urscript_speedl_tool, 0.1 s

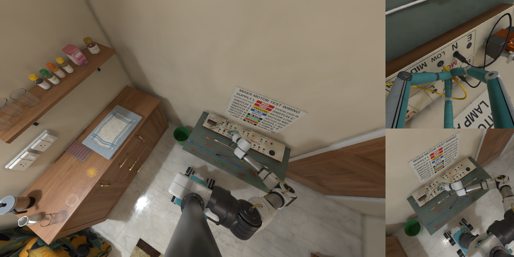R 351 1146 490, -13 72 68, -18 -69 70, 0, tips 0 -3 195, 8 2 197, -8 2 197. Base. Camera 1991, 0 91 42, 100 0 0

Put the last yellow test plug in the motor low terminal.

speedl(in_tool([-0.001, -0.016, 0.016, 0.00, 0.00, 0.00]), a=5)
rq_move(234)
set_thumb([0.000, 0.000, 0.000])
set_index([0.000, 0.000, 0.000])
set_middle([0.000, 0.000, 0.000])
set_base([0.000, 0.000, 0.00])
